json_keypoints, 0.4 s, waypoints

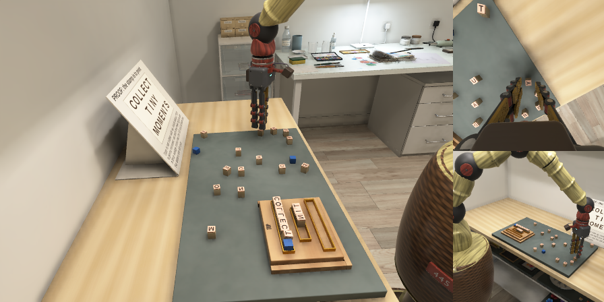R 303 -571 75, 0 0 -100, -78 -63 0, 32. Camera 703 157 472, -30 -80 -53, -93 38 -5
{"arm": {"points": [302.7, -572.0, 195.3, 323.1, -555.1, 75.4, 282.7, -587.8, 75.2]}}

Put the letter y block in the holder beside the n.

{"arm": {"points": [302.8, -571.4, 169.0, 323.2, -554.5, 49.1, 282.8, -587.2, 48.9]}}
